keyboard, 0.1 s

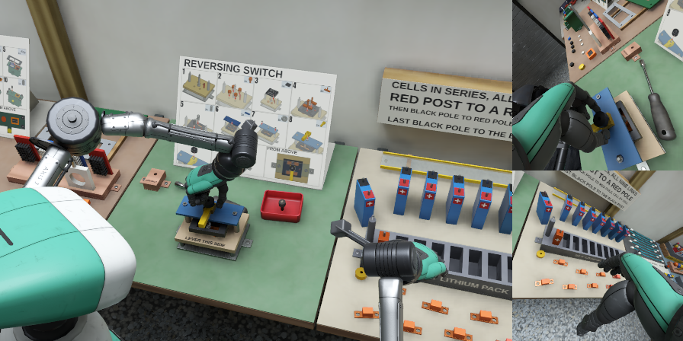R 218 858 585, 0 100 0, 68 0 73, 96, tips 15 -12 123, 21 106 124, 4 106 125, -13 107 122, -28 104 102. L -158 947 892, 0 100 0, 97 0 -25, 20, tips 15 -22 124, 15 -71 126, 7 -44 74, -10 -40 66, -21 -39 60. Base. Camera 1926, -4 69 72, 100 5 0

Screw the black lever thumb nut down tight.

L> x4 thumb 0 -3 1 index 0 6 0
